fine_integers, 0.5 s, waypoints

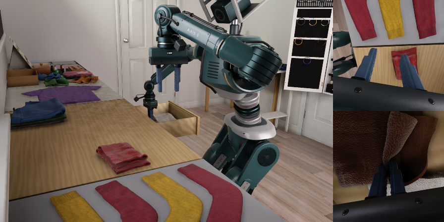R 310 -560 719, -3 6 -100, 29 -95 -6, 8. L 359 327 1125, -1 2 -100, 100 0 -1, 41. Base. Camera 519 1219 1337, -16 -94 -30, -99 17 1
31010,-56025,71923,-30473,-4549,349,802,35944,32719,112526,-21988,-22087,-83,4103,0,0,0

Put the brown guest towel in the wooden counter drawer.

30859,-56741,70515,-30885,-3143,328,450,35952,32713,112524,-21988,-22084,-84,4103,4,6,2
